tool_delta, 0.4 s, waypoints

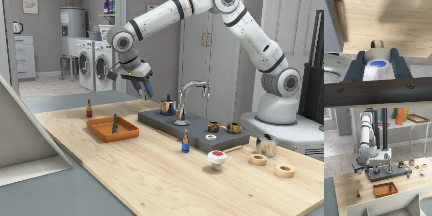R -53 229 1080, 35 84 41, -77 1 64, 41. Camera 1117, 1 26 97, 100 -3 0

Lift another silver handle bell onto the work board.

R521501532500499501490
